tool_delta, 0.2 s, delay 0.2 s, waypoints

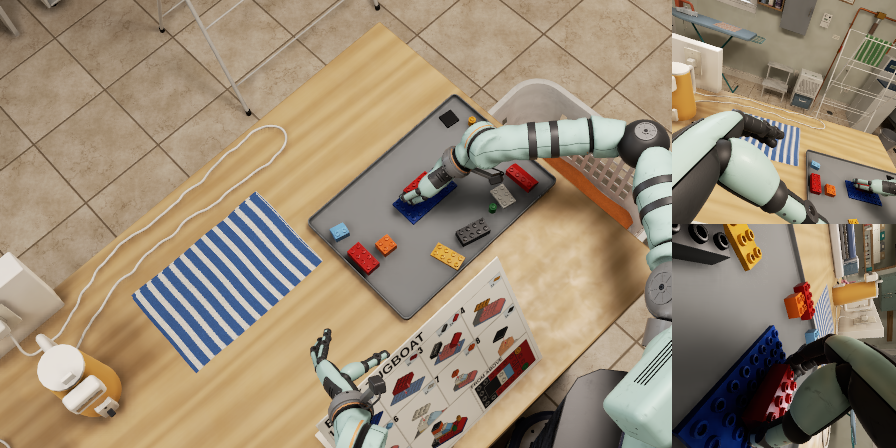R 48 1674 791, -32 88 36, -75 0 -66, 59, tips 11 1 104, 16 72 105, 2 73 105. L -73 1339 367, 43 53 74, 90 -19 -39, 81, tips 13 10 103, 18 -89 104, 3 -90 105. Base. Camera 1701, -7 92 39, 100 8 0

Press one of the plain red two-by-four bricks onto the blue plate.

R499500498499494501506t499498500i500504500m500503500 L500500500500500500500i500500500m500500500 B500500500
